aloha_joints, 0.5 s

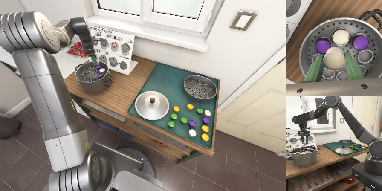R joints 53 52 49 0 79 88, 398 -561 961, 0 0 -100, -63 78 0, 38. Torso joints 414. Base. Camera -143 -71 1446, 21 -55 -81, -93 -36 0
[0.927, 0.899, 0.858, 0.000, 1.384, 1.533, 0.34, 0.414, 0.000, 0.000, 0.000]

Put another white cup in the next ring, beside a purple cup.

[0.859, 1.027, 0.676, 0.003, 1.434, 1.601, 0.30, 0.414, 0.000, 0.000, 0.000]
